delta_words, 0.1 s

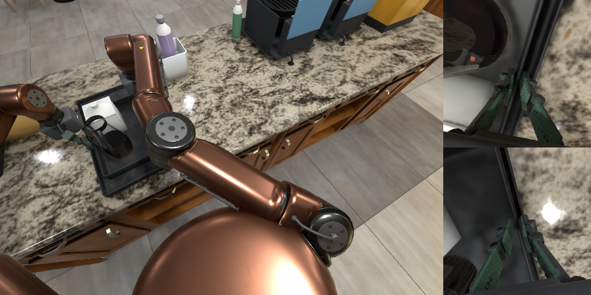R -300 592 514, 0 100 0, 85 0 52, 18. L -498 614 348, 8 100 4, -85 9 -52, 14. Camera 644, 0 88 48, 100 0 0

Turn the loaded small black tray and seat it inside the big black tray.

R up 8 tipaway 0 L up 7 tipaway 0 open 1
